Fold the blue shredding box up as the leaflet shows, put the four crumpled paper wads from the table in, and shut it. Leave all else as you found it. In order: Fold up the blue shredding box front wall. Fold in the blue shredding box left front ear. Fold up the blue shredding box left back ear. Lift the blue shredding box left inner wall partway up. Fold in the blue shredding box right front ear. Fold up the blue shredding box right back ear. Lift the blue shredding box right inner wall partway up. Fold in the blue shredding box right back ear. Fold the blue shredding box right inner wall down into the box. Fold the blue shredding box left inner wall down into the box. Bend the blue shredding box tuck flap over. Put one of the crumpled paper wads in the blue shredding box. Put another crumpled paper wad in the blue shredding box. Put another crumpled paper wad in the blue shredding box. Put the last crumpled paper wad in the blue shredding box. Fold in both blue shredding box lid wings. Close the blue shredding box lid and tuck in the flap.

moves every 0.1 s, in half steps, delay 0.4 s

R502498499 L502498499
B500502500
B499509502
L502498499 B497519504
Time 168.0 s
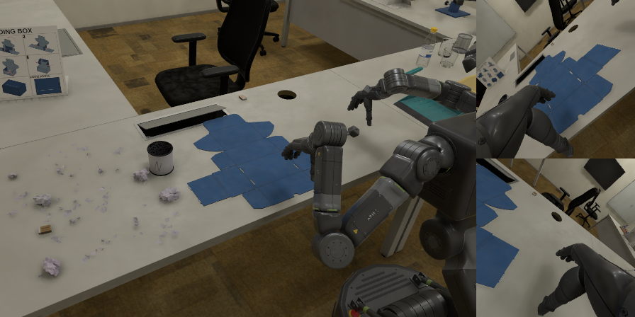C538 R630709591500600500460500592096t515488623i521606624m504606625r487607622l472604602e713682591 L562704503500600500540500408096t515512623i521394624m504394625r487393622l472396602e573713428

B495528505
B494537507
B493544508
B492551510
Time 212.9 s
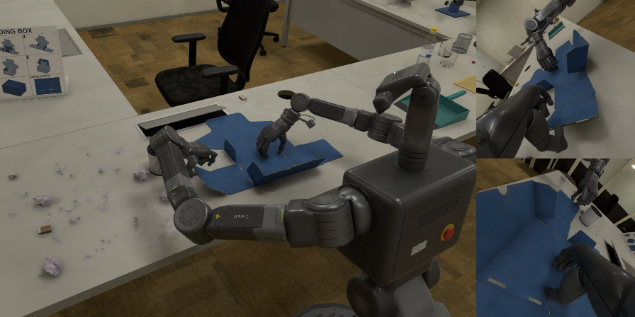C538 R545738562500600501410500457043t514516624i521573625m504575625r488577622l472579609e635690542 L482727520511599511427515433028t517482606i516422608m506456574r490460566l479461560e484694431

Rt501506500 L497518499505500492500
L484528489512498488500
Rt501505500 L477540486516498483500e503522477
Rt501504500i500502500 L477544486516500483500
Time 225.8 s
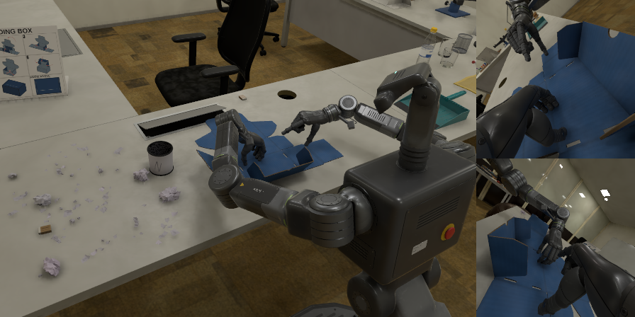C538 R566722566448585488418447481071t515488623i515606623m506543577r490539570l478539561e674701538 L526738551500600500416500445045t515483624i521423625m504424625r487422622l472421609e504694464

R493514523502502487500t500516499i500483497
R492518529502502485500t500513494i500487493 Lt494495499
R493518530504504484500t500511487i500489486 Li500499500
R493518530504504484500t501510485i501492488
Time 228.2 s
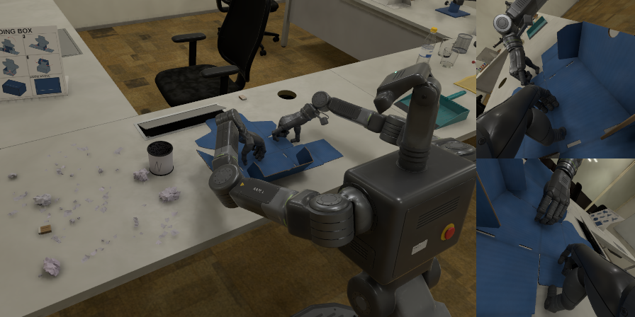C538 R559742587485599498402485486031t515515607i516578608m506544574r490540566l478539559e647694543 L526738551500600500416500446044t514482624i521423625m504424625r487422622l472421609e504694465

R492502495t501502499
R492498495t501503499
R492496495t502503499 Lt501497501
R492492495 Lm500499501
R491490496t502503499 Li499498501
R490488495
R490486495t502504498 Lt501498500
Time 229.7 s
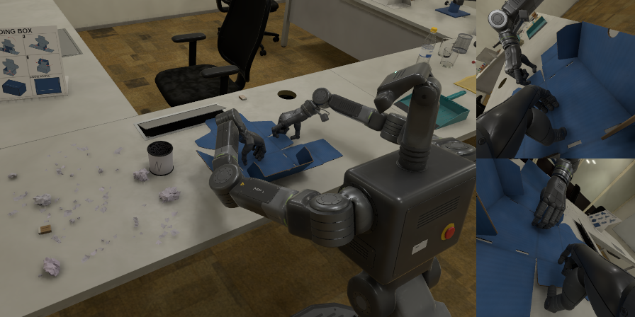C538 R559738587483598498403482486030t515516607i516578608m506544574r490540566l478539559e647692543 L526738552500600500416500446044t514483625i521424625m504424625r487422622l472421609e504694465

R483484487498502515500e512508497 Li499497500
R480484486496502516500t502501499e509514495 Lt502497500
R480488486498502515500
R477490486498502515500t502499500 Lt503497500i500497501m500501500
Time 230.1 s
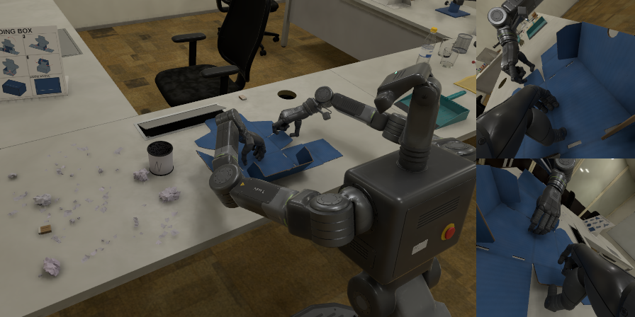C538 R558734586476597497404475486028t516517606i516578608m506544574r490540566l478539559e649692544 L526738552500600501416500446045t514483624i521424625m504423625r487422622l472421609e504694465

R477492486498502515500t502498500
R477494486497502511500t502497500
R477498486498504504500t501497501
R473498483t501496501
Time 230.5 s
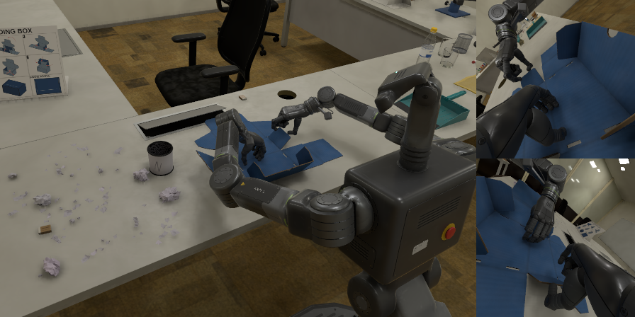C538 R555729585465594496407465488026t516519606i516578608m506544574r490540566l478539559e651694543 L526738551500600501416500446045t514483624i521424625m504423625r487422622l472421609e504694465

R473502483500502500500t501496501 Lt503498500
R471504483499502503500t501496501
R473508483498504501500
R481510488t501496501
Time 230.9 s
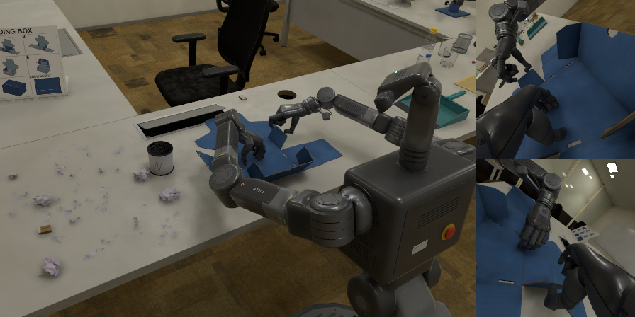C538 R551726583460592496409460491027t516519606i516578608m506544574r490540566l478539559e652695543 L526738551500600501416501446044t514482624i521423626m504424625r487422622l472421609e504694465

hold
Rt501494501 Lt504499501
R502512499 Li500498500
Rt501494500
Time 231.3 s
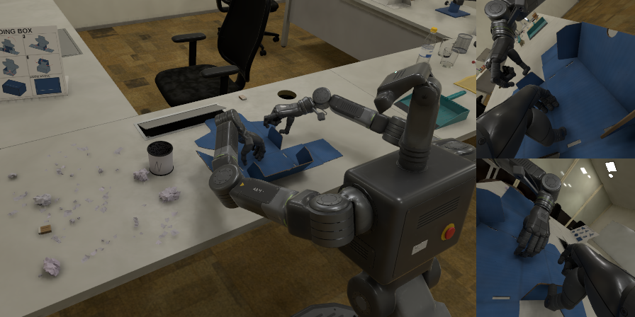C538 R546725580460591496409460492027t516518606i516578608m506544574r490540566l478539559e650695543 L526738551500600501416501446044t515482624i521423626m504424625r487422622l472421609e504694465

R491516494t501494500
R479518489500502500500t501493500
R469526484500504500500 Li499499500
R465534481500504500500
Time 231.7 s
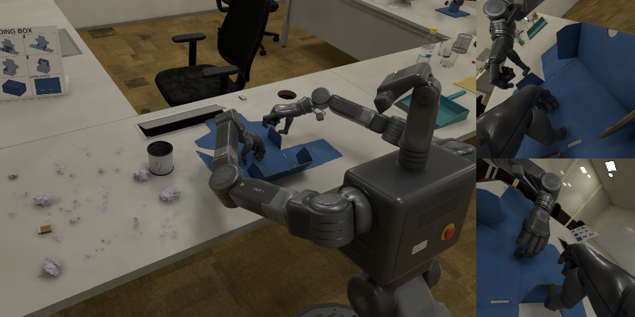C538 R545724580460591496409459493028t516518607i516578608m506544574r490540566l478539559e649695543 L526738551500600501416500446044t515482624i521423625m504424625r487422622l472421609e504694465

R461526486501506502500t500499499
R463526492501506502500e474506495 Lt504499500m500499500
R466530497500506500500t499501499 Li500499501
R468532498500506500500t499502499
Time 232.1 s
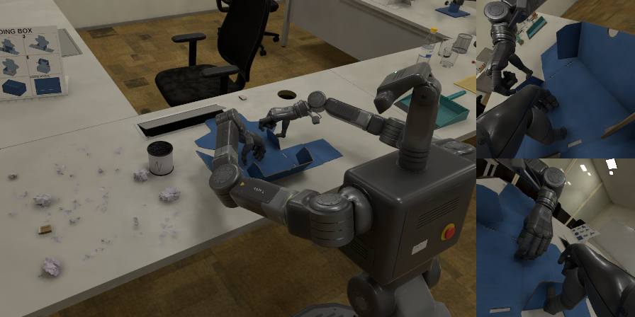C538 R541728578460592497409460494033t517512608i516578608m506544574r490540566l478539559e647696542 L526738552500600500416500446044t515482624i521423625m504424625r487422622l472421609e504694465

R477528500t499502498 Lm500499501
R487522501501504502500
R494512501t500501499 Lt503499501
R500504500500500500500t500500499
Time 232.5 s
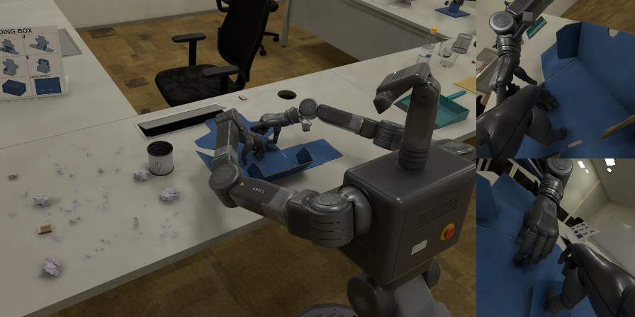C538 R533734576460592499408460498033t516513608i516578608m506544574r490540566l478539559e641698541 L526738552500600501416500446044t515483624i521423625m504424625r487422622l472421609e504694465

R509484504500498500500
R521464511500496500500 Lm500500499
R535454519500494500500
R544460522500492500500 Lm500501500
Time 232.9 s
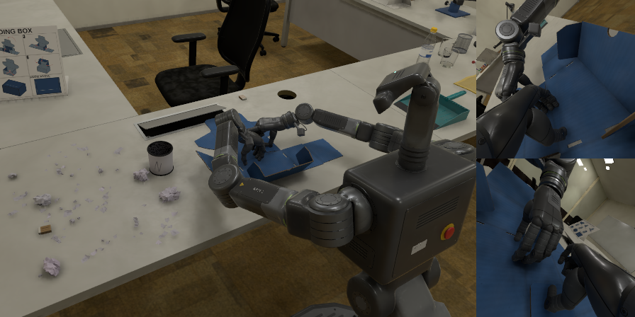C538 R531738577459591500409459500030t516516607i516578608m506544574r490540566l478539559e638700539 L526738552500600501416501446045t515483624i521424626m504423626r487422622l472421609e504694465

R551476525500490500500
R551488525500492500500
R550472524498494501500t500499500 Li500499500
R552446527e532470514
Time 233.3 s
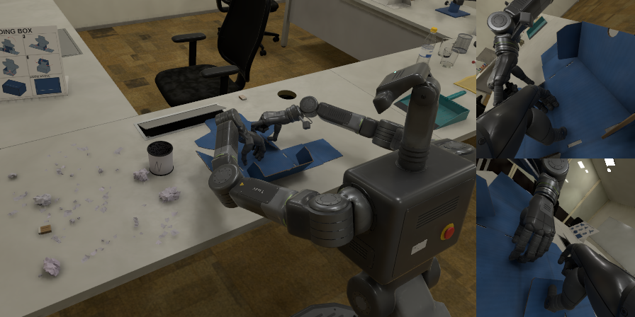C538 R536731579460591499409460497029t516516607i516578608m506544574r490540566l478539559e641697541 L526738552500600501416500446044t515483625i521423626m504423625r487422622l472421609e504694465

R566452535500496500500e538470512
R580482540e542484507 Lt502500500m500499500
R592506533500498496500
R595512517501496490500
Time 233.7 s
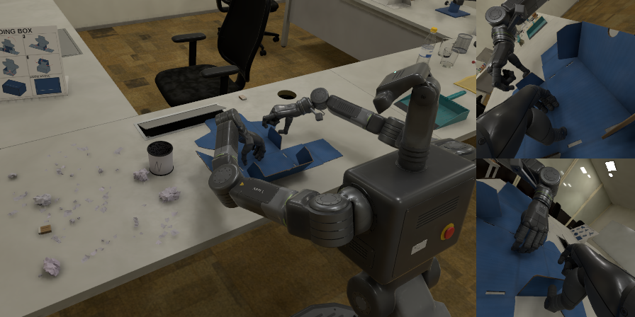C538 R547725584459591496409459492030t516516607i516578608m506544574r490540566l478539559e646696542 L526738552500600501416500446044t515483625i521423626m504424625r487422622l472421609e504694465

R595520498502494485500
R593524488502492485500
R592526482501490483500 Lt502499500
R594528481503490482500
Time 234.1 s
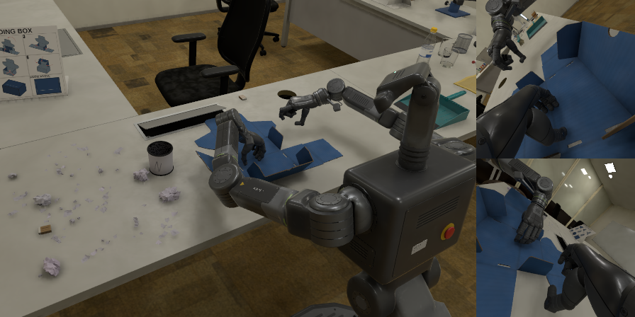C538 R564722592461592496409461490030t516516607i516578608m506544574r490540566l478539559e656692544 L526738552500600501416500446044t515483624i521424625m504424625r487422622l472421609e504694465

R592526479503490482500
R591530480501492483500e562490486
R570546483501492486500e546496484
R546566486501494490500
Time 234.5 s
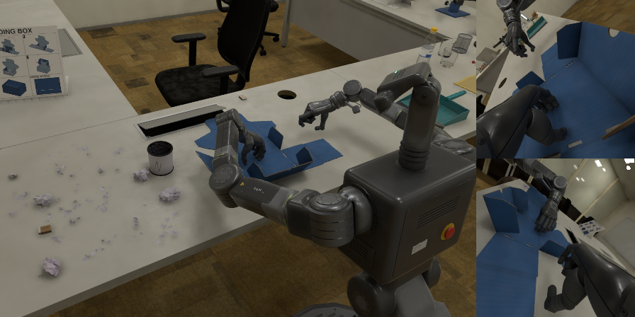C538 R585727589472596496405472484030t516516607i516578608m506544574r490540566l478539559e670692542 L526738552500600501416500446045t515483624i521424625m504424625r487422622l472421609e504694465

R520558490 Lm500499500
R503536493501500497500
R482514490 Lt502498501
R469504484
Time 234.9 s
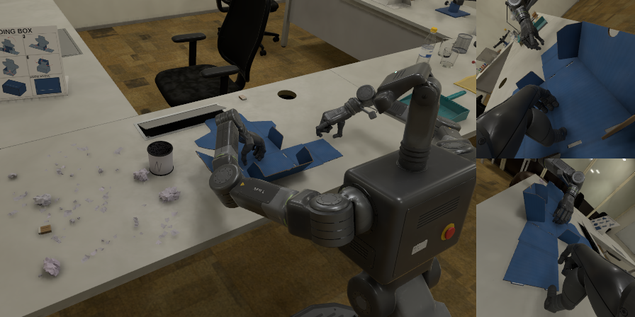C538 R602736585483598496404482478030t516516607i516578608m506544574r490540566l478539559e683691539 L526738552500600501416500446045t515483624i521424625m504424625r487422622l472421609e504694465

R473502486
hold
Rt501501500
Rt501502500
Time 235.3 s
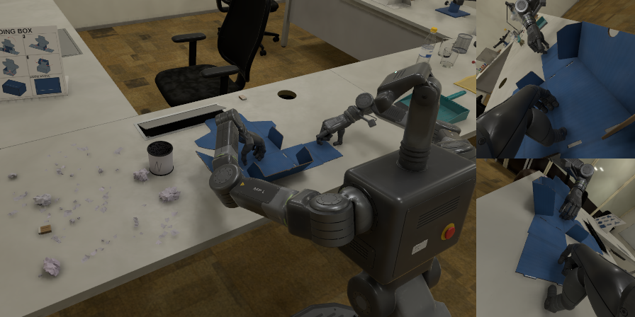C538 R602742584484599497404484477030t516516607i516578608m506544574r490540566l478539559e684694538 L526738552500600501416500446045t515483624i521424625m504423625r487422622l472421609e504694465

hold
R492500495t501502499
R492498495t501503499
R492496495
R491492496
R491488496 Lt502497500i500498501
R491486496t501503498
R490484495
